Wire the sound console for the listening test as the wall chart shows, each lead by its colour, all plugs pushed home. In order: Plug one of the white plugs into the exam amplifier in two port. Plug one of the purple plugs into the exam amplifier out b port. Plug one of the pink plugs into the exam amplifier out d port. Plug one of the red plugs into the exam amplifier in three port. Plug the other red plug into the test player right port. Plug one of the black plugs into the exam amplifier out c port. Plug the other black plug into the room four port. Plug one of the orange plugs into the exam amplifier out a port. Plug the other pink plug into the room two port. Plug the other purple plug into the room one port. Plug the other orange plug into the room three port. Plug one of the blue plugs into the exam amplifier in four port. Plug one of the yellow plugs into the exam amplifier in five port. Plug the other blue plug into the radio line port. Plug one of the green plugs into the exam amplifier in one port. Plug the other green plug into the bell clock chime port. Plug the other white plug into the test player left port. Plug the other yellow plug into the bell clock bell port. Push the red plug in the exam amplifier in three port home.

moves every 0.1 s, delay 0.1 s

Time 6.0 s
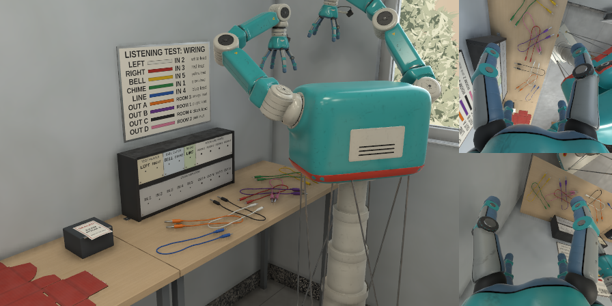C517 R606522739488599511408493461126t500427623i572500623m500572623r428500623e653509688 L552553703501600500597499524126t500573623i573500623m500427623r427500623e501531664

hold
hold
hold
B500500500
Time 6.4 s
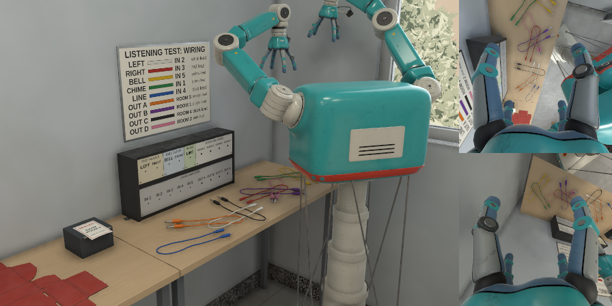C517 R606522739488599511408493461126t500427623i572500623m500572623r428500623e653510688 L552553703501600500597499524126t500573623i573500623m500427623r427500623e501531664

R500495498e502500505 L500495499e500500502
R500487497e504499512 L501488497e501497505
R500480498e500494513 L501480499e501488504
R501475501e492488505 L500475500e502481501
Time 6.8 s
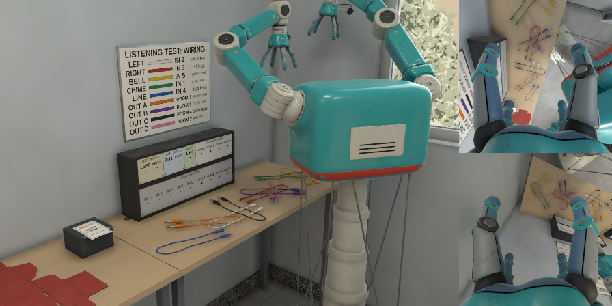C517 R606519738488599511408493461126t500427623i572500623m500572623r428500623e653509690 L553549702501600500597499524126t500573623i573500623m500427623r427500623e502530664

R500474500e488483497 L500475499e502479500
R499476498e492480496 L500476498e501479500
R500477498e498480499 L500478498e500480500
R500481499e506480503 L501482499e499481500
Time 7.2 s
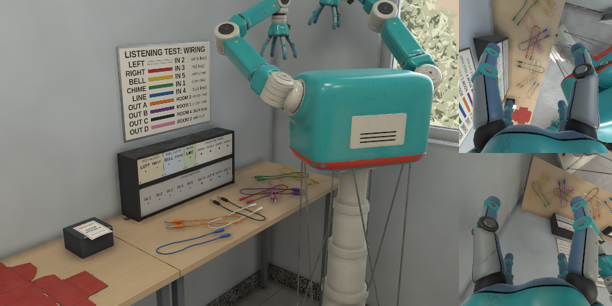C517 R606508738488599511408493461126t500427623i572500623m500572623r428500623e650503690 L552539703501600500597499524126t500573623i573500623m500427623r427500623e502521665

R500488500e514482506 L501488500e498486500
hold
hold
hold
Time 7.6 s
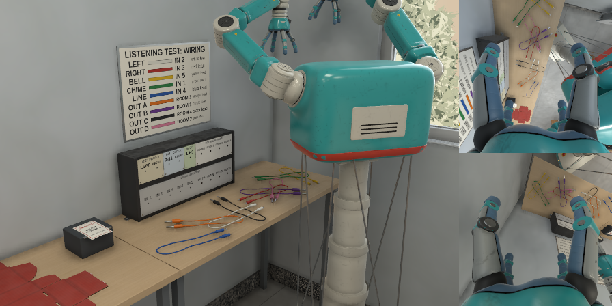C517 R606505739488599511408493461126t500427623i572500623m500572623r428500623e653496692 L553535703501600500597499524126t500573623i573500623m500427623r427500623e502515665

hold
hold
hold
L501500499500500499500
L504502499499499497500
